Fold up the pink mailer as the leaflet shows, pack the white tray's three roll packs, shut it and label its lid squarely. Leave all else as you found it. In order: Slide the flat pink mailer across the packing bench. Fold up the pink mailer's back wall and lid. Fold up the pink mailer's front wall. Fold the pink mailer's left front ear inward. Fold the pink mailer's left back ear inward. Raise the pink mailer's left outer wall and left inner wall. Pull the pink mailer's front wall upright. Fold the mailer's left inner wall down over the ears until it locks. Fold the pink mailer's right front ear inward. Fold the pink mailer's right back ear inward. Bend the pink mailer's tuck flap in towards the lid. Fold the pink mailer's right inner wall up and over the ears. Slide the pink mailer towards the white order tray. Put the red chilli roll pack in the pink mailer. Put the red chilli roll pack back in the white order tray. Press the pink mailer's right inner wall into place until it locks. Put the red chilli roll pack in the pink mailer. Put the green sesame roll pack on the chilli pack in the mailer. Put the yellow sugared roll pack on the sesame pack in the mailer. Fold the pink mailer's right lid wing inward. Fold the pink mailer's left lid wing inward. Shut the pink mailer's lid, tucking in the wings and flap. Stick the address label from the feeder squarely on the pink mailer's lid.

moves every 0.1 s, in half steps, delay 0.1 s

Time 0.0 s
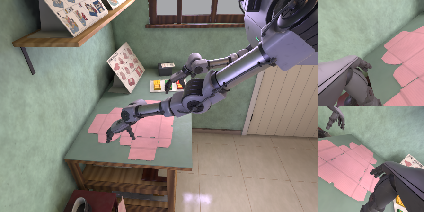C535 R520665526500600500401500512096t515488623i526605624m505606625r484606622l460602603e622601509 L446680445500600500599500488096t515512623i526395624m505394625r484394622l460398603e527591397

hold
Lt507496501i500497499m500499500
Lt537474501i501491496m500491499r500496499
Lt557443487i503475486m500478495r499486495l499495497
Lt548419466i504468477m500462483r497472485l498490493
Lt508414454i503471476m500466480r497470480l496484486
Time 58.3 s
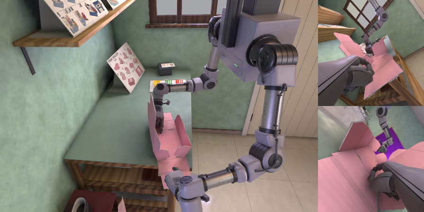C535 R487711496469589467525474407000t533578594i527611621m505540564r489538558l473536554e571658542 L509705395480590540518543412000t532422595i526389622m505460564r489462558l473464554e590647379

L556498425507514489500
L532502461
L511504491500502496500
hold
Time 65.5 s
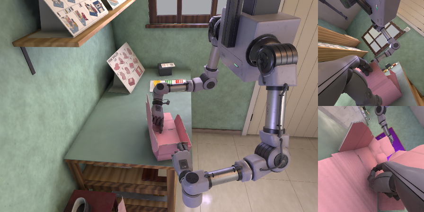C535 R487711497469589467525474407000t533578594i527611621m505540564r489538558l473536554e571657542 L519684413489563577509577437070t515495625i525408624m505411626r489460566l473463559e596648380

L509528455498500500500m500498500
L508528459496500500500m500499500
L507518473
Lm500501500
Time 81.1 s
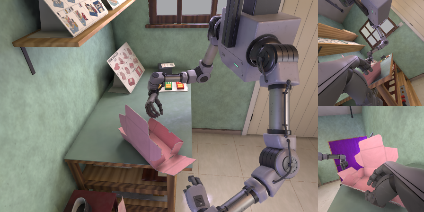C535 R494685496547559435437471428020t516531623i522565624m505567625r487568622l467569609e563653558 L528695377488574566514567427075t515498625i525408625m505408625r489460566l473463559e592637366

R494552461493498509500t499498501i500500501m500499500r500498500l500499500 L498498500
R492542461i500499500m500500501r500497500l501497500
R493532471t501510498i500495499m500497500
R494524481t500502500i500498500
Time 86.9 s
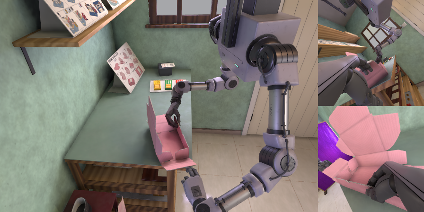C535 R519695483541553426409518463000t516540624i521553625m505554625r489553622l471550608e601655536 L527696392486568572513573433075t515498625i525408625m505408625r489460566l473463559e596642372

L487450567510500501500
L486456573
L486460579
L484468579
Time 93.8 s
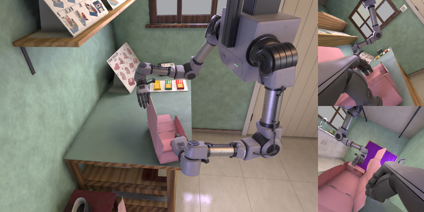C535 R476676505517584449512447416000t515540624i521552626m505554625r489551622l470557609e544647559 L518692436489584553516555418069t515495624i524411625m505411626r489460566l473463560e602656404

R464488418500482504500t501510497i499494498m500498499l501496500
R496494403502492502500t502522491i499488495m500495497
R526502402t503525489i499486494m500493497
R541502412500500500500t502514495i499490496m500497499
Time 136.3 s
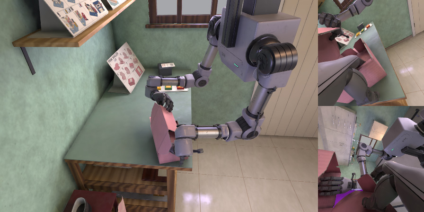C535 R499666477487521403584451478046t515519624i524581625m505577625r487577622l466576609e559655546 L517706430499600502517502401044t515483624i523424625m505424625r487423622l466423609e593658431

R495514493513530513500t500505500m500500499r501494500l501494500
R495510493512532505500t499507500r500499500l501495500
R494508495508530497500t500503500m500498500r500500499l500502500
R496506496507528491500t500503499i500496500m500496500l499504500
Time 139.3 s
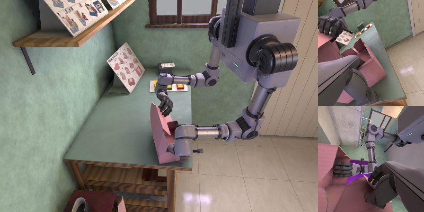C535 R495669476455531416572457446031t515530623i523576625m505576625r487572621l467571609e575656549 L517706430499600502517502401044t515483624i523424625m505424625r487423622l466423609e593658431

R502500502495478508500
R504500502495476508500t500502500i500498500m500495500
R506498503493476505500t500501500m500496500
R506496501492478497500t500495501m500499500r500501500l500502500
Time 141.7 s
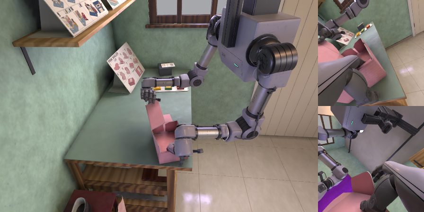C535 R481654474496522402523405478061t516509625i524585625m505585625r486585621l464586610e551653545 L517706430499600502517502401044t515483624i523424625m505424625r487423622l466423609e593658431

R467506492503508472500
R466506494505506474500
R474504495504504480500
R488502497501504490500t498498499
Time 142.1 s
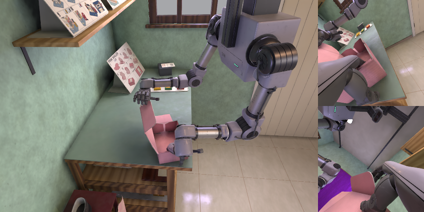C535 R474655473496525403504403475061t515509625i524585625m505585625r486585621l464586610e548653543 L517706430499600502517502401044t515483624i523424625m505424625r487423622l466423609e593658431

Lm500501501
hold
hold
R488506499503502492500
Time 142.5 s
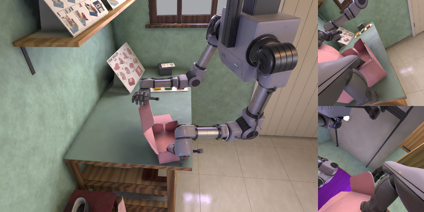C535 R473656473495525403501403475062t515508624i524585625m505585625r486585621l464586610e548653543 L517706430499600502517502401044t515483624i523424625m505424625r487423622l466423609e593658431

R470514495504504476500t498499500
R457520491506506464500
R455522491508506463500
R467518492507506473500t498497501 Li500502500
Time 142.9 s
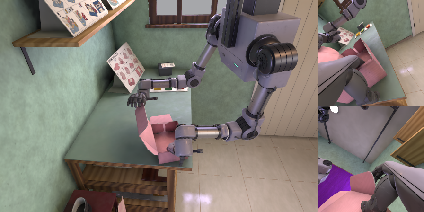C535 R466658472498529404483406472060t515510624i524585625m505585625r486585621l464586610e546652542 L517706430499600502517502401044t515483624i523424625m505424625r487423622l466423609e593658431

R484510496503504486500
hold
hold
hold
hold
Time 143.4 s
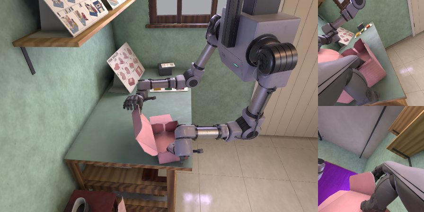C535 R463660471499531405474408470061t515509625i524585625m505585625r486585621l464586610e544652540 L517706430499600502517502401044t515483624i523424625m505424625r487423622l466423609e593658431

R512496501497498510500t499497499
R530486503496496524500t499496499
R544482507494494534500
R548484507492494535500
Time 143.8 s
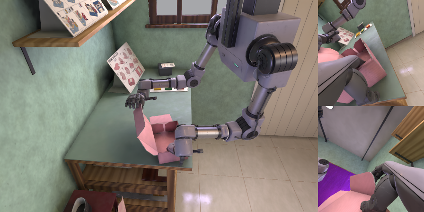C535 R466659472497530405481406471061t515509624i524585625m505585625r486585621l464586610e545652541 L517706430499600502517502401044t515483624i523424625m505424625r487423622l466423609e593658431

R546486507492492535500
R548488507494492538500
R548490507494492536500t499500500
R550494507494490536500t500501500 Li500502501
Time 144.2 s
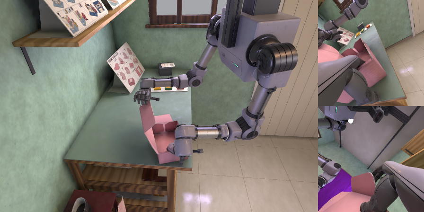C535 R476655473494524403510404475064t514506624i524585625m505585625r486585621l464586610e549653544 L517706430499600502517502401044t515483624i523424625m505424625r487423622l466423609e593658431

R552496507496490536500t501502500
R550500507496490536500
R544500521498494518500
R532498540499500490500
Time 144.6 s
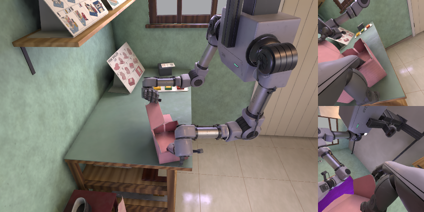C535 R486654475495520402536409480063t515508624i524585625m505585625r486585621l464586610e553654546 L517706430499600502517502401044t515483624i523424625m505423625r487423622l466423609e593658431

R517496566501504476500
R503498589500504478500 Lm500502501
R491498602499502486500
R487500607499502490500
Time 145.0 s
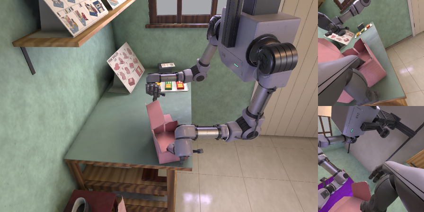C535 R488653490495521402523405478062t515508624i524585625m505585625r486585621l464586610e558652558 L517706430499600502517502401044t515483624i523424626m505423625r487423622l466423609e593658431

R488500577
R494500540
R499500506
Li500501500
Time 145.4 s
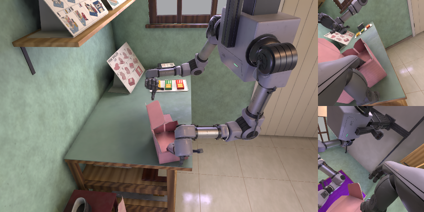C535 R486653503495521402520404478062t515508624i524585625m505585625r486585621l464586610e556646570 L517706430499600502517502401043t515483624i523424626m505424625r487423622l466423609e593658431

Rt500501500
R508516515508498497500t500500501 L506514499
R516536538521494494500 L503498506492498497500r500501500l500502500
R524550559529492491500 L501488510500500498500t500496500i500504500m500505500r500504500l501505500
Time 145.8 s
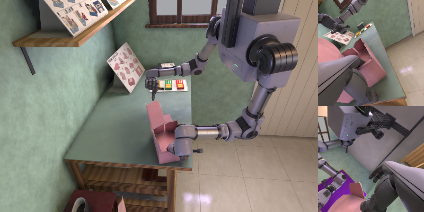C535 R487655505497525403519405475062t515508625i524585625m505585625r486585621l464586610e556646571 L517706430499600501517501401044t515483624i523424625m505424626r487423622l466423609e593658431

R525554565531492489500 L499482506514502501500t500493500i499506500m500506499r501508500l501506500
R524556563533492489500 L496480496522506504500t500490500m500507499r501506500l501506500
R522558559533490489500 L499484492526506503500t500496500i500505500m500505500r501506500l501505500
R520560562533492491500 L497484494528508503500t500496500i500505500m500505500r500505500l501505500
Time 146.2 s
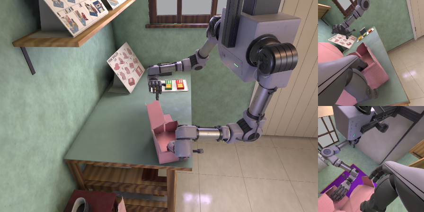C535 R492667518505546411514412455062t515508625i524585625m505585625r486585621l464586610e558642579 L517703431499599511515511402029t515475624i522431625m505431625r487431622l467430609e593658428

R518560562533492491500 L496484496530506503500t500499500i500502500m500501500
R516564560533494493500 L496484496530506503500t500491498i500505499m500502499
R510570557534494498500 L499486494528506503500t500498500i500502500m500502500
R502576557534496500500 L498490496522506504500t500497500i500504500m500504500r500504500l501504500
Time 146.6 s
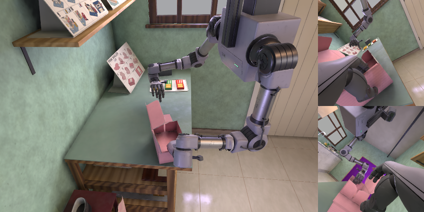C535 R496681532512565424512424437062t515508625i524585625m505585625r486585621l464586610e558639583 L516699431498595531510531405019t515469624i522436625m505434625r488435622l468434609e594658415

R495578552534498504500 L500496498t500499501i500504501m500504501r501506500
R496560538526500505500 L500500500t500497500i500505500m500505500r501506500l501504500
R498530518 Lt500496500i499506500m500505500r501506500l501504500
R500508504504500500500 Lt500496500i499506500m500505500r501506500l501504500
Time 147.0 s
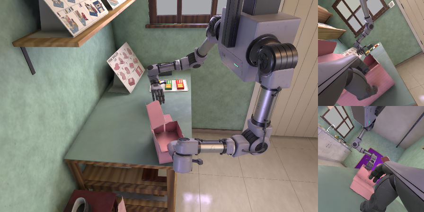C535 R496695542511578439514438423062t515508625i524585625m505585625r486585621l464586610e555639582 L516698431497593537507538408012t515468624i522441626m505440625r488441622l469439609e593657409

Lt500501500i499506500m500505500r501506499l501504500
Li500501499m500505500r500505499l501504500
Lm500505500r500501499l501504500
R500500500 Lt500492498i500506498m500501499r500501500l501506500
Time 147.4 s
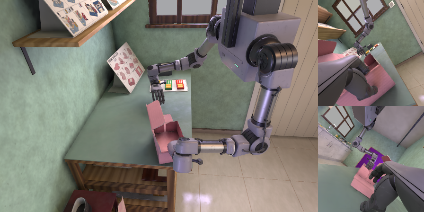C535 R496695542511579439514438423062t515508625i524585625m505585625r486585621l464586610e555639582 L516698431497593537507537408009t515469624i521444626m505446626r489447622l470444609e593657409

R498498500 Lt501484495i499511497m500502498r500502499l500501500
Lt502477492i499514496m500504497r500503499l500502500
Lt502477492i499513495r500503499l500502499
hold
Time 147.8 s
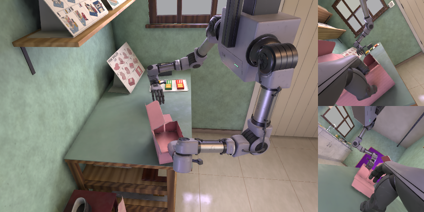C535 R496695542511579439514438423062t515508625i524585625m505585625r486585621l464586610e555639582 L516698431497593537507537407006t515467624i521446626m505447625r489447622l470445610e593657409

Lt503478492
L500502500504500500500r500503499l499501500
L501504492518500502500l499501500
L504506484532500505500
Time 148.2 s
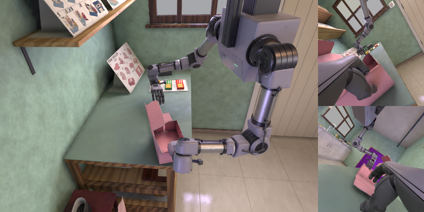C535 R496695542511579439514438423062t515508625i524585625m505585625r486585621l464586610e555639582 L516698431497592539507539408005t515467624i521446626m505447625r489448622l470446609e593657409

L504506476537500508500
R501500494 L504506478537498508500
R504494476 L501504488524498504500i499514494l499502500
R509490453 L500502496l499501500
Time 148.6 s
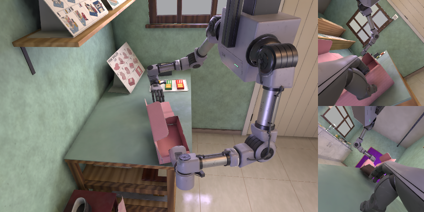C535 R496695541511579439514438423062t515508625i524585625m505585625r486585621l464586610e555639581 L517698428493580560505560420005t515466624i521446626m505447625r489448622l470446609e593655398

R512486441 Ll499502499
R512488447 Li499513495l499502499
R507492469 Ll499501500
Ll498500500
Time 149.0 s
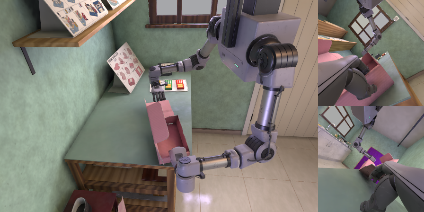C535 R498693530511579440514439422062t515508625i524585625m505585625r486585621l464586610e560642580 L517698427492579561505561421005t515466624i521446626m505447625r489448622l471447609e593655397

Li499514494l498501500
Rt500500499 Ll498501500
Ll498501500
Lm500503499l498501500
R498514502 L500500504496500498500t504469486i498519491m500506497r500504498l498502499
R497532506 L499498508490500497500l498502499
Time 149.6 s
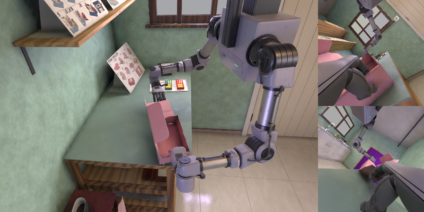C535 R498693530511579439514438423062t515508624i524585625m505585625r486585621l464586610e560642580 L517698427492579560505561421005t515466624i521446626m505447625r489448622l471446609e593655397

R499534506 L499498508488500499500t502484495i499509497m500503499r500502499l499501500
R502518504 Lt500501500i500499500m500499500r500499500l500499501
hold
Lt500501500m500499500r500499500l500498500
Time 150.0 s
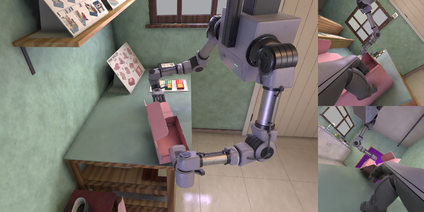C535 R498698531511578439514438423062t515508624i524585625m505585625r486585621l464586610e559643577 L517698428493583555506556417006t515467624i521445626m505446625r489448621l471446609e594655399

Lt500501500i500499500m500499500r500499500
Lt500501500m500498500r500498500l499498500
Rm500501499 Lt500505500i501494500m500494500r499494500l499494500
Lt500509500i501486500m500490500r499489500l498489500
Lt500510500i501487499m500488500r499485500l498491500
